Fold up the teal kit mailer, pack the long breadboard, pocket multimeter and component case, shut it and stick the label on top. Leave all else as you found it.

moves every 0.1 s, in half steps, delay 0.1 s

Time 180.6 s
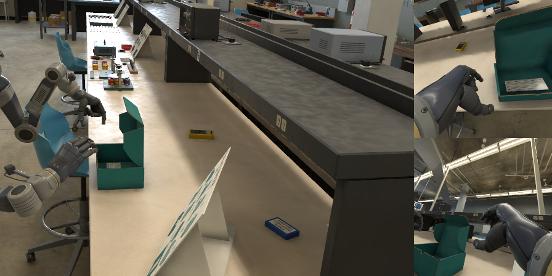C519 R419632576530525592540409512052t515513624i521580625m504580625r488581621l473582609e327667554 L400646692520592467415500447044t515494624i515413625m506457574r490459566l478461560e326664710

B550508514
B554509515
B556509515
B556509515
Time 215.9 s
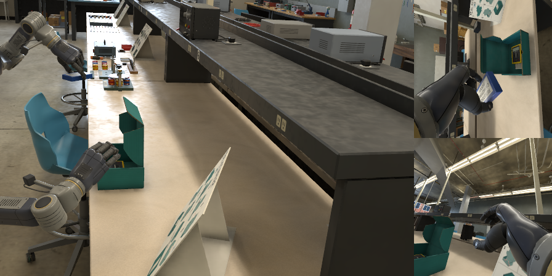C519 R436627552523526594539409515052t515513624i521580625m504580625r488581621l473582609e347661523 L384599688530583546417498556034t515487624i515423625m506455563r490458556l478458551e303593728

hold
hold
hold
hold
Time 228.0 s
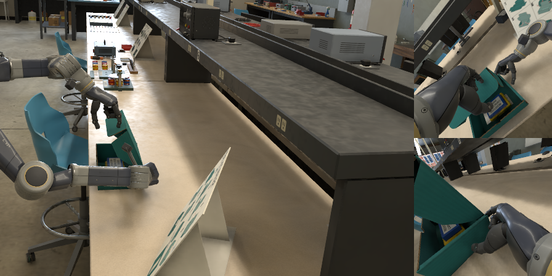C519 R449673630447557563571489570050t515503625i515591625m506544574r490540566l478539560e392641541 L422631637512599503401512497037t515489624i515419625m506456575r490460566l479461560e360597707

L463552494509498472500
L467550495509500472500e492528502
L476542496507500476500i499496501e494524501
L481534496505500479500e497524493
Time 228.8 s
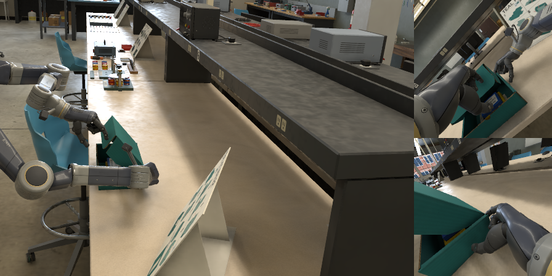C519 R449673630447557563571489570050t515503625i515592625m506544574r490540566l478539560e392641542 L413644635541591509409541499038t515489624i514416626m506456575r490460566l479461560e357607709

Ri500499500 Li501499500
hold
Ri500498501 L502496501501498503500i501500500
L500474500498498513500
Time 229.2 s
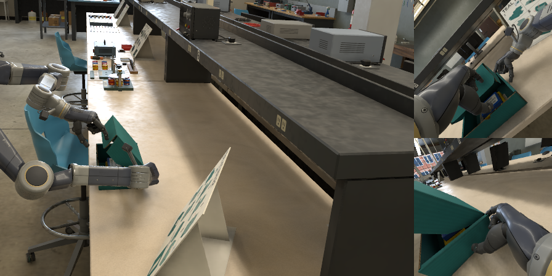C519 R449673630447557563571489570050t515503625i515592625m506544574r490540566l478539560e392641542 L413644635541591509409541499039t515490624i515416625m506456575r490460566l479461560e357607709

L500452500496498524500
L506438502495500528500e510456500
L517430504494500530500i500501500
Ri499498500 L532428507494500527500
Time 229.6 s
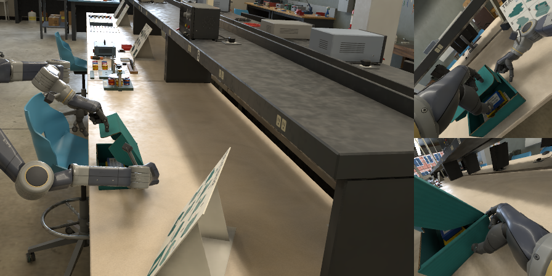C519 R450673630447557563571489570050t515503625i515591626m506544574r490540566l478539560e392641541 L414633636525597506403525497039t515490624i516416626m506456575r490460566l479461560e358602708

L542432509494500523500i499502500
L548444511495500518500
L544460511496500512500e513476487
L525478505e506484492
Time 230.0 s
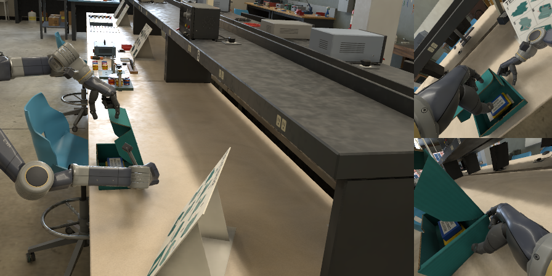C519 R450673630447557563571489570049t515503625i514591626m506544574r490540566l478539560e392641541 L423620638508600502400508496038t515490624i515417626m506456575r490460566l479461560e362594706

Ri501498499 L506492502500500500500
hold
hold
Ri500499500
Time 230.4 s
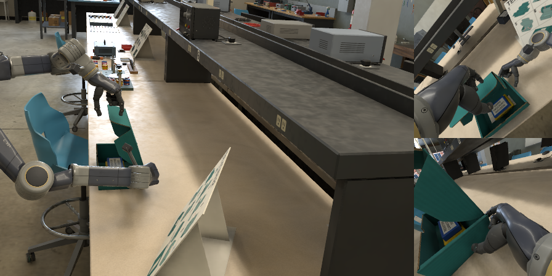C519 R450673630447557563571489570049t515503625i515590625m506544574r490540566l478539560e391641541 L425618638507600502400507496038t515490624i515418626m506456575r490460566l479461560e363592705

L511498502
Ri500500501 L545492512
L566492516
L557508515
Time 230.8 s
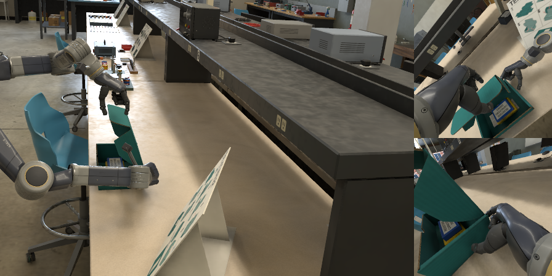C519 R449673630447557563571489570049t515503625i515590625m506544574r490540566l478539560e391641541 L432618640507600502400507496038t515490624i515418626m506456575r490460566l479461560e363592704

L532526507e505508496
Re503498502 L496536499e497516505
Ri500501500 L468540493e489524512
L452544489
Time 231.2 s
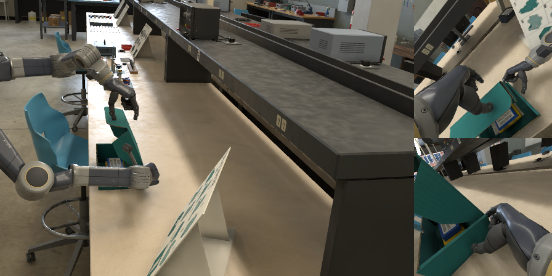C519 R450673630447557563571489570049t515503625i515590626m506544574r490540566l478539560e392641541 L436624641507600502400507496038t515490624i515418626m506456575r490460566l479461560e364594703

L447548488
L452550489
L458554491502500497500
L462554491504500488500e483530510
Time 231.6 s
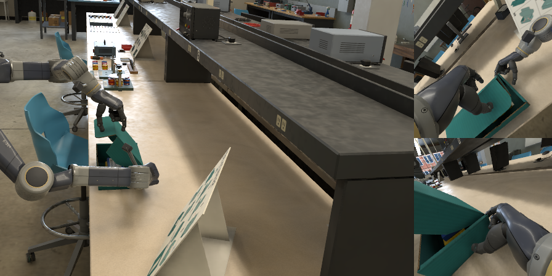C519 R449673630447557563571489570050t515503625i515591626m506544574r490540566l478539560e392641541 L426634639508600502400508496037t515489624i515418626m506456575r490460566l479461560e361600706

L464552492506500477500e480534511
L468550493507500468500e480540508
L475544495509500465500e484538506
L482534495508500467500e488534499
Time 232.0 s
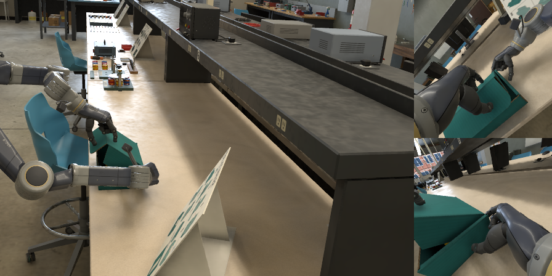C519 R449673630447557563571489570050t515503625i515591626m506544574r490540566l478539560e392641541 L420645637526596507404526497038t515490624i515418626m506456575r490460566l479461560e357608708

L489524498505500475500e491524499
L500512500504500483500
L506504502502500489500
hold
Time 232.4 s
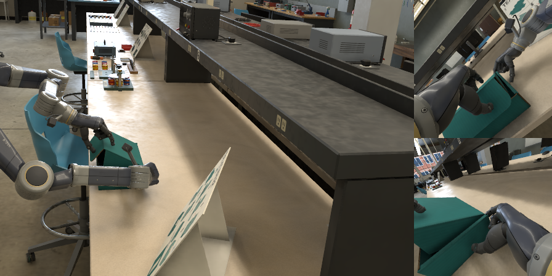C519 R449673630447557563571489570050t515503625i515591626m506544574r490540566l478539560e392641541 L419649637542590511409542498039t515491624i515418626m506456575r490460566l479461560e355613708

Lt500497501
Ri500499500
hold
Lt500496500
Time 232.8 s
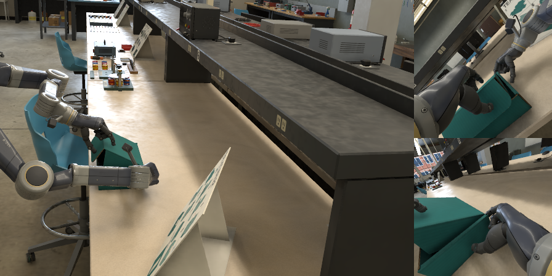C519 R449673630447557563571489570050t515503625i515591626m506544574r490540566l478539560e392641541 L419649637542590511410543498039t515491625i515418626m506456575r490460566l479461560e355613708

hold
L504500501501500503500t500496499
L514498505499502512500
L523496506496502519500
